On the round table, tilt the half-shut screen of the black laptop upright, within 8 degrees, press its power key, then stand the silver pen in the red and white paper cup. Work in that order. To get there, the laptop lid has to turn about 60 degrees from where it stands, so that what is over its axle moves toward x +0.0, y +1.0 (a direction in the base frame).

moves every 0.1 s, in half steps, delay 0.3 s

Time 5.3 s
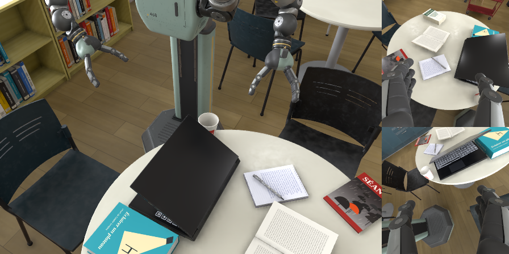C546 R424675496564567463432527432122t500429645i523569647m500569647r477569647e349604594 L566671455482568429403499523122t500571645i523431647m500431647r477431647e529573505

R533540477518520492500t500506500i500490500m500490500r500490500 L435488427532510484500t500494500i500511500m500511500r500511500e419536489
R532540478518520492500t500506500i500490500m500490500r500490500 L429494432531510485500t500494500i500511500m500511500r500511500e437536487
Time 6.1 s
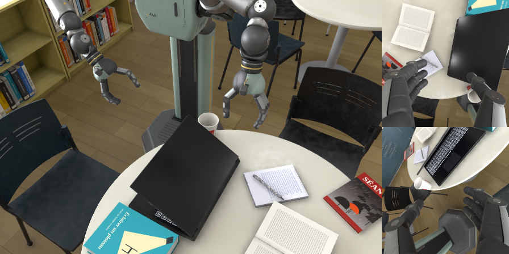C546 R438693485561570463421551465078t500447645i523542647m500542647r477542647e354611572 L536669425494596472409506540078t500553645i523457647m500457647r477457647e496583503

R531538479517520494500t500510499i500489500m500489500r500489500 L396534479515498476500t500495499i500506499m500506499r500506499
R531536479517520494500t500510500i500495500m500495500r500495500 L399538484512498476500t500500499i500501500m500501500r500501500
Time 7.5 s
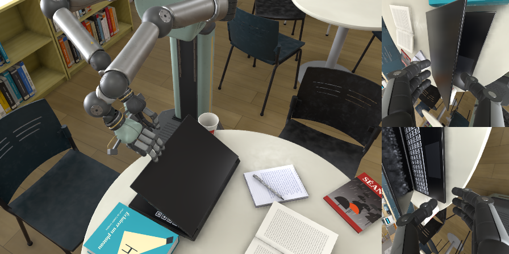C546 R462723468558575467433566533027t500476644i523521646m500521646r477521646e373633542 L463701418557581489429555544060t500540645i523462647m500462647r477462647e473625494

L503498503
hold
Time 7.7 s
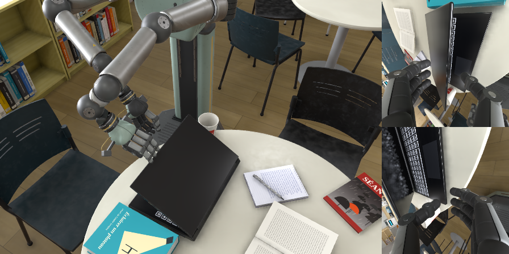C546 R463724468558575468434566537021t500480643i523519646m500519646r477519646e375635541 L460702419560579488432559544060t500540645i523462647m500462647r477462647e472630494

hold
hold
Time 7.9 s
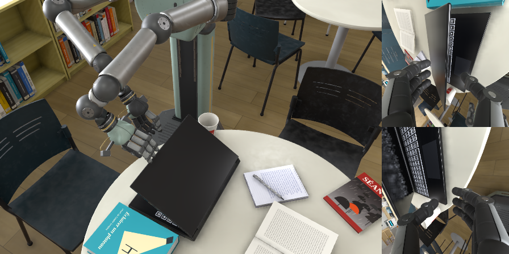C546 R464724468557575468434566537028t500476645i523522646m500522646r477522646e375636541 L460702419560579488432559544060t500540645i523462647m500462647r477462647e472630494

L504496504
R500496503 L506496506
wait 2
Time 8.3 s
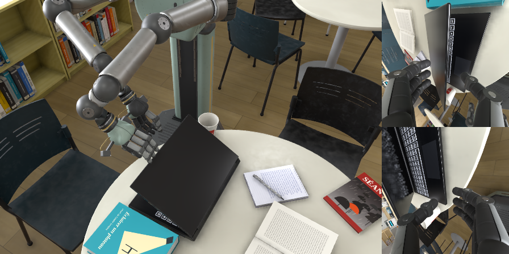C546 R463724468557575467434566537029t500476645i523523646m500523646r477523646e375636541 L460703419560579488432559544060t500540645i523462647m500462647r477462647e472630494

L503498503
hold
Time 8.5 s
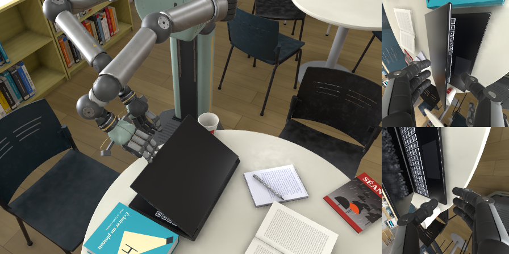C546 R463724468557575467434566537029t500476645i523523646m500523646r477523646e375636541 L461702419560579488432559544060t500540645i523462647m500462647r477462647e472630495

R511504494t500503500i500497500m500497500r500497500 L508502500
R528514485t500505500i500495500m500495500r500495500 L518506495
R546524475t500505500e547520468 L527510489
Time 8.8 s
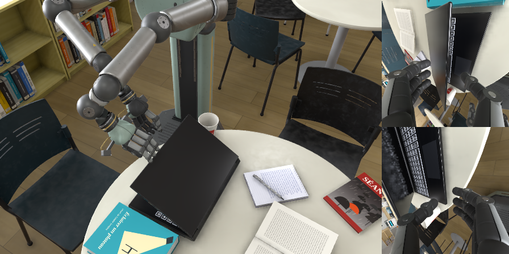C546 R463724468557575467434566537029t500476645i523523646m500523646r477523646e375635541 L461702419560579488432559544060t500540645i523462647m500462647r477462647e472630495

R556532470t500505500i500495500m500495500r500495500 L529512489
R559534467t500505500i500495500m500495500r500495500 L529512489
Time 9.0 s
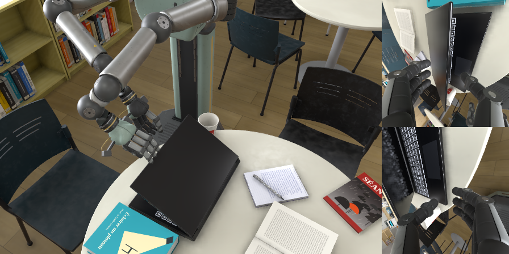C546 R465725467557575467434566537027t500477645i523522646m500522646r477522646e375636540 L461703418560579488432559544060t500540645i523462647m500462647r477462647e472630494

R561534467t500505500i500495500m500495500r500495500 L528514491
R553528470t500505500i500495500m500495500r500495500 L527512489
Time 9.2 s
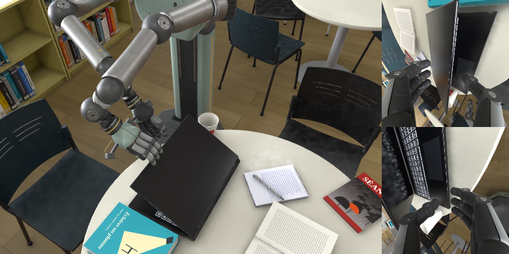C546 R470728464557575468434566537021t500480645i523518646m500518646r477518646e380638537 L464704417560579488432559544060t500540645i523462647m500462647r477462647e473630494

R538528481t500505500i500495500m500495500r500495500 L527512489
R521526490t500505500i500495500m500495500r500495500 L525510491
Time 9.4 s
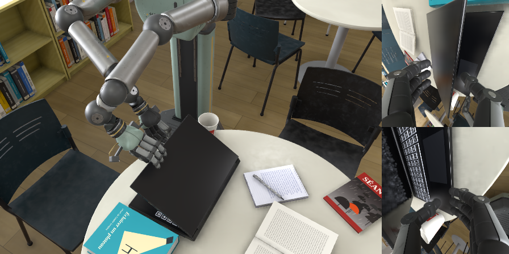C546 R477732460557575468434566537015t500483645i523516647m500516647r477516647e387641533 L467706415560579488432559544060t500540645i523462647m500462647r477462647e473631493

R508522497t500505500i500495500m500495500r500495500 L524508492
R501522501t500505500i500495500m500495500r500495500 L517506497
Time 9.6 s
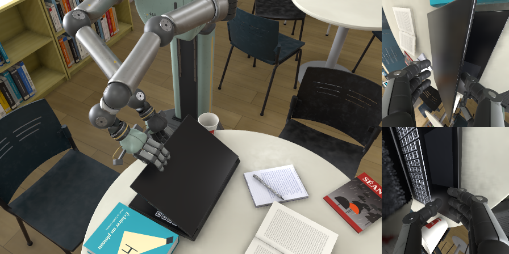C546 R482736456557575468434566537009t500485645i523513647m500513647r477513647e394645530 L470707414560579488432559544060t500540645i523462647m500462647r477462647e474632492

R500530503t500505500i500497501m500497501r500497501 L508502500
R501530501t500504498i500501500m500501500r500501500
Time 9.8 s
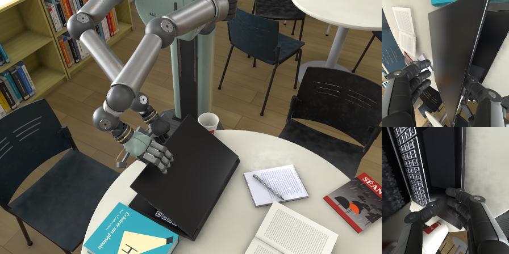C546 R484738455557575468434566537003t500488645i523509646m500509646r477509646e397648529 L473709412560579488432559544060t500540645i523462647m500462647r477462647e475633491

R504528501t500506498i500502501m500501501r500502501 L503500500500502500500t500498500
Ri500502501m500502500
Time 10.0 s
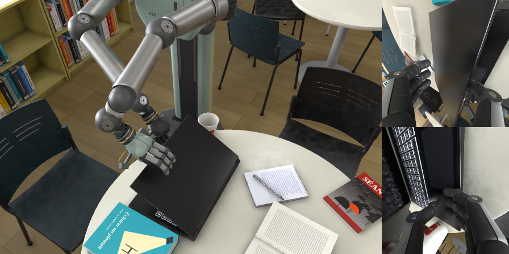C546 R484739455557575467434566537000t500490645i523504645m500504646r477503645e397648529 L474709412560579488432559544061t500541645i523462647m500462647r477462647e475633491

Rt500506498m500503501r500503502
hold
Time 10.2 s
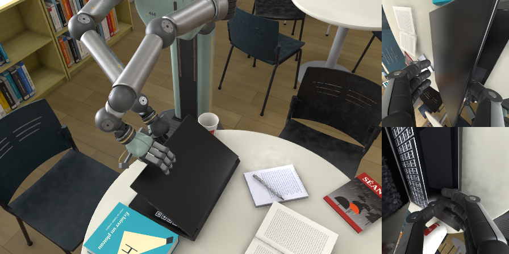C546 R483739456557575467434566537000t500489646i523501645m500502645r477501644e398649529 L474709412560579487432559544061t500541645i523462647m500462647r477462647e475634490

Rt500505498
Rm500504501 L503500497
L504500496t500498501
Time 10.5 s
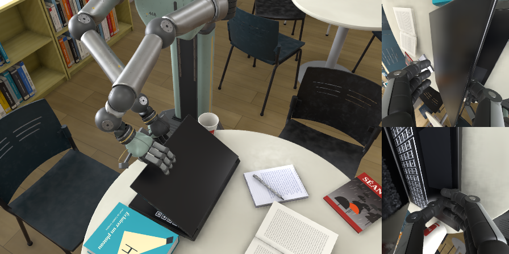C546 R483739456557576467434565537000t500489646i523500645m500501645r477500645e398649529 L474709412560579487432559544060t500540645i523462647m500462647r477462647e475634491

Rt500505497m500505501
Rt500504497 Lt500497500
L504500498
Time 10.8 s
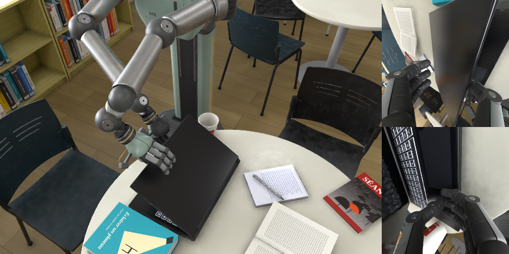C546 R483739456557576467434565537000t500488646i523500645m500501645r477500645e398649529 L474709412560579487432559544060t500540645i523462647m500462647r477462647e475634491

Rt500504498
Rm500506501
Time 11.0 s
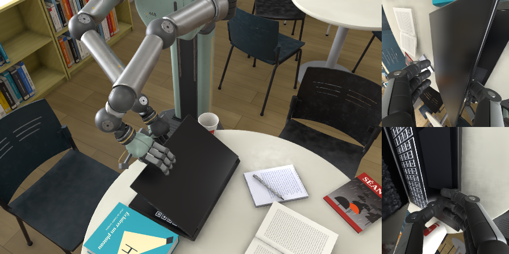C546 R483739456557576467434565537000t500488645i523500645m500501644r477500645e398649529 L474709412560579487433559544060t500540645i523462647m500462647r477462647e476634490

R504530501t500504498m500507502 L508494497
R500534503 L513484495499498501500
Rt500503498 L520470491496496502500
L529454487494496503500
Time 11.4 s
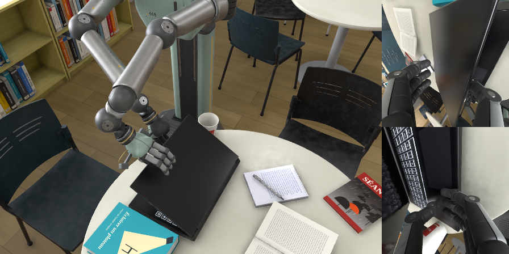C546 R483739456557576467434565537000t500488645i523500645m500501644r477500645e398649529 L474709412560579487433559544060t500540645i523462647m500462647r477462647e476634490

Rm500509503 L538442483494496506500t500492500
L543438481494496506500t500490500
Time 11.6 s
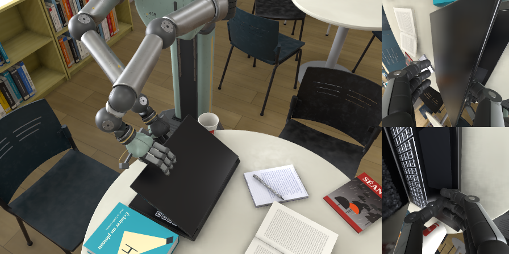C546 R483740456557575467434566537000t500487645i523499644m500500643r477499644e398649529 L474709411560579487432559544063t500543645i523462647m500462647r477462647e476633491

Rt500504499m500510503 L546440480493494504500t500488499
Rt500503499 L549440480492494506500t500487499
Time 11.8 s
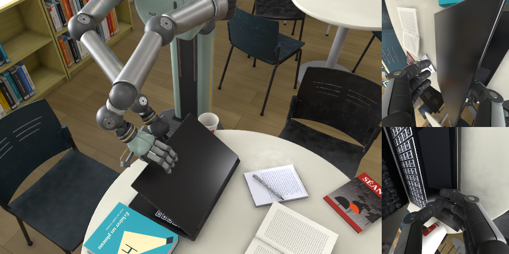C546 R483740456557575467434566537000t500486645i523499644m500500643r477498644e398649529 L476705410560578486432560542065t500545645i523462647m500462647r477462647e475631491

L552442477492494506500t500485499
Rm500511503 L556446476493494507500t500484498
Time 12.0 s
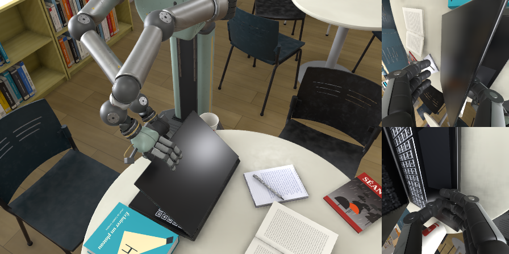C546 R483740456557576467434566537000t500486645i523499644m500499643r477498644e398649529 L480699409559579485431560540066t500546645i523462647m500462647r477462647e475627492

L559450473493494507500t500483498
L563452472492494506500t500481498
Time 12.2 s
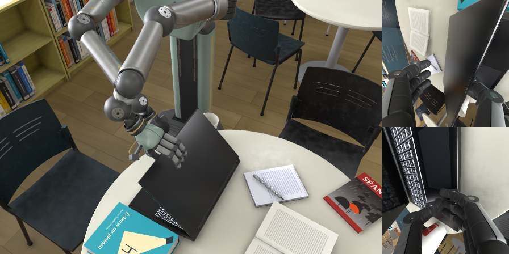C546 R483740456557576467434566537000t500486645i523498644m500499643r477498644e398649529 L484694407559579483429560536066t500546645i523462647m500462647r477462647e475624493

Rt500503499 L563456472492494503500t500479497
Rt500502499m500512504 L566460471492494503500t500478497
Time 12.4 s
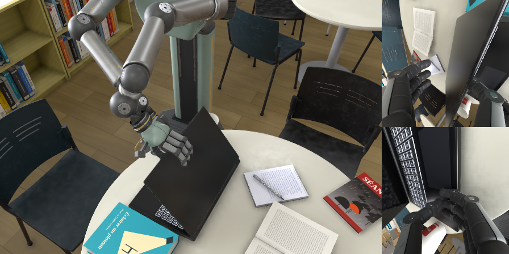C546 R483740456557576467434566537000t500486645i523498644m500499643r477498644e398649529 L489690404558580482427560534066t500547645i523462647m500462647r477462647e476621493

L567466470492494506500t500477497
L571470469492494506500t500477497
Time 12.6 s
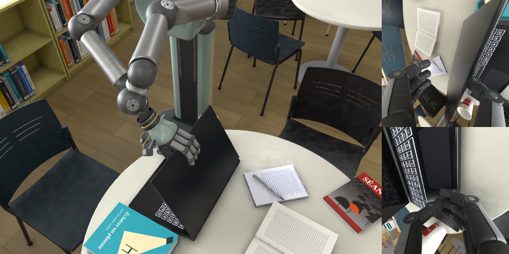C546 R483740456557576467434566537000t500486645i523498644m500499642r477498644e398649529 L494686402556581481426559531067t500547645i523462647m500462647r477462647e477619492

L573476467490494504500t500476496
Rt500502499 L573480467492494503500t500476496
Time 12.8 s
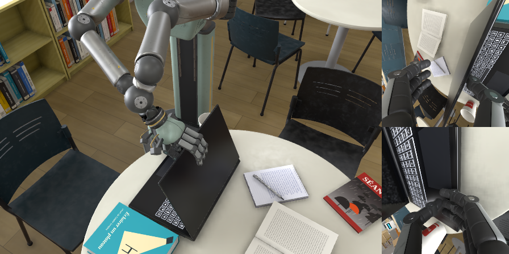C546 R483740456557575467434566537000t500486645i523498644m500499642r477498644e398649529 L500682399556581480424559528066t500546645i523462647m500462647r477462647e479617491

L566486471493494504500t500477496
L560490474494494503500t500478496
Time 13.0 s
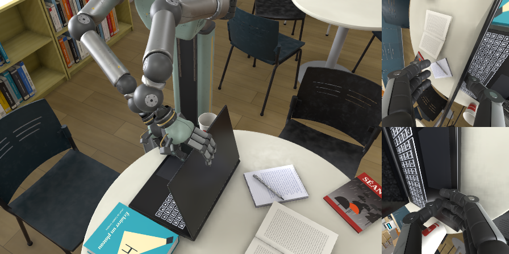C546 R483740456557575467434566537000t500485645i523498644m500499642r477498644e398649529 L506680396554581479423558526064t500544645i523462647m500462647r477462647e482616490

L548494479493494502500
L538496483
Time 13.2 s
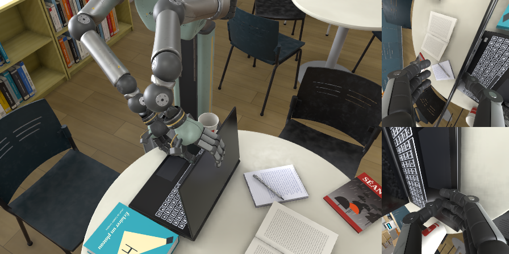C546 R483740456557575467434566537000t500485644i523498644m500499642r477498644e398649529 L512678393553582478421557523061t500541645i523462647m500462647r477462647e485616488

L527498489
L520498494t500483497
